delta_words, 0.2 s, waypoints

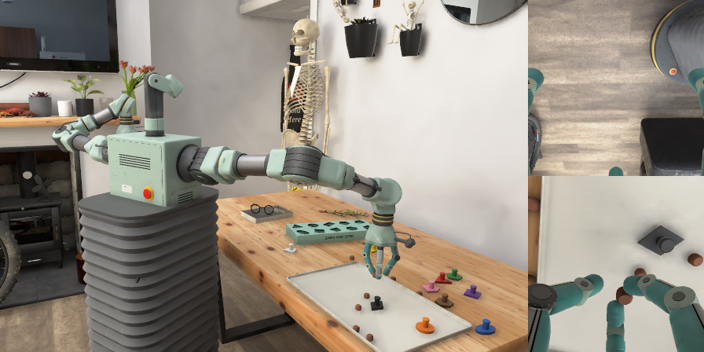R 348 528 1159, 0 100 0, -97 0 -22, 22, tips 0 -23 147, 15 8 147, -15 8 147. L -606 322 1868, 0 100 0, 84 0 -55, 142, tips 0 82 147, 71 -41 147, -71 -41 147. Base. Camera 609, 0 21 98, 100 -2 0

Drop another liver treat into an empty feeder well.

R left 5 away 67 tipaway 0 close 2t500500500i499500499m502500500 L right 0 tipaway 0 B500500500
